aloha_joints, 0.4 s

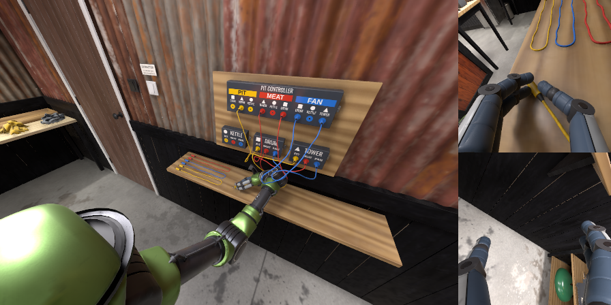R joints 6 -40 132 18 -63 27, 383 -245 737, 85 -24 -47, 23 -63 74, 126, tips 0 -75 146, 12 74 147, -12 74 147. L joints -13 39 65 -51 -88 166, 671 273 881, -31 80 -51, 93 15 -32, 7, tips 0 13 145, 12 -10 147, -12 -11 147. Torso joints 491. Base. Head 27 34. Camera 111 40 1515, 73 38 -57, 46 -89 0
[-0.229, 0.687, 1.143, -0.892, -1.535, 2.892, 0.05, 0.000, 0.013, 0.145, 0.012, -0.010, 0.147, -0.012, -0.011, 0.147, 0.108, -0.706, 2.305, 0.310, -1.098, 0.475, 1.00, 0.000, -0.075, 0.146, 0.012, 0.074, 0.147, -0.012, 0.074, 0.147, 0.491, 0.000, 0.000, 0.000, 0.478, 0.600]

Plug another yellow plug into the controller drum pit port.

[-0.229, 0.687, 1.142, -0.892, -1.535, 2.893, 0.00, 0.000, 0.007, 0.143, 0.012, -0.005, 0.145, -0.012, -0.004, 0.145, 0.108, -0.706, 2.305, 0.311, -1.098, 0.475, 1.00, 0.000, -0.075, 0.146, 0.012, 0.074, 0.147, -0.012, 0.074, 0.147, 0.491, 0.000, 0.000, 0.000, 0.478, 0.600]
